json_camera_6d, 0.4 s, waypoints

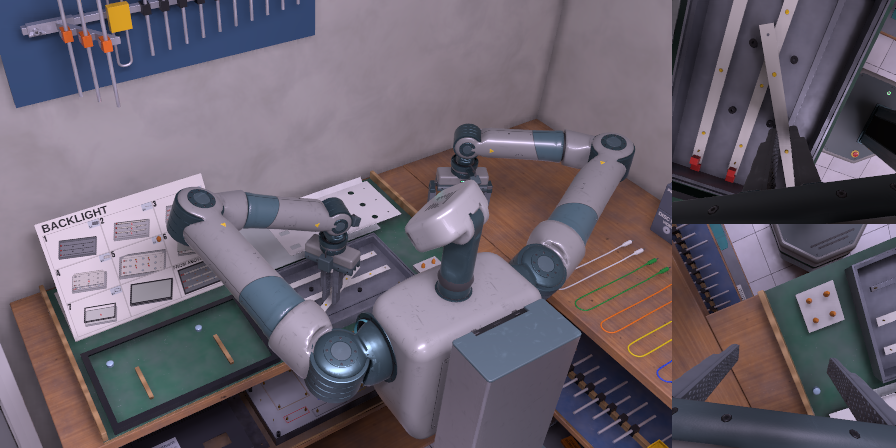R 324 -8 2000, -2 77 64, -100 0 -3, 128. L -13 182 1850, -3 77 64, 87 33 -36, 17. Base. Camera 1393, 2 -77 -64
{"right": {"position": [0.324, -0.008, 2.000], "rotation": [0.027, 0.639, -0.769, -0.999, 0.000, -0.034], "gripper": 0.128}, "left": {"position": [-0.013, 0.182, 1.850], "rotation": [0.485, -0.547, 0.683, 0.874, 0.332, -0.355], "gripper": 0.017}, "base": [0.000, 0.000, 0.000]}

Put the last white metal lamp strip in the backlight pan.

{"right": {"position": [0.324, -0.008, 2.000], "rotation": [0.027, 0.639, -0.769, -0.999, 0.001, -0.034], "gripper": 0.128}, "left": {"position": [0.055, 0.175, 1.885], "rotation": [0.846, -0.324, 0.423, 0.532, 0.552, -0.641], "gripper": 0.000}, "base": [0.000, 0.000, 0.000]}
